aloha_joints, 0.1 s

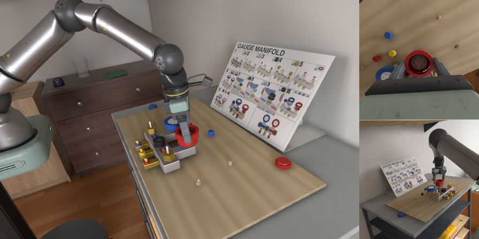R joints 2 53 -50 83 48 59 -37, 575 -328 91, 11 -5 -99, -43 -90 0, 73. Torso joints 505. Camera 349 -864 439, 32 83 -46, 91 -41 -11
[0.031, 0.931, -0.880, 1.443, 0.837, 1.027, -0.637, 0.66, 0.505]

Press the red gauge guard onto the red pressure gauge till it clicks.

[0.033, 0.936, -0.875, 1.446, 0.841, 1.019, -0.640, 0.57, 0.505]
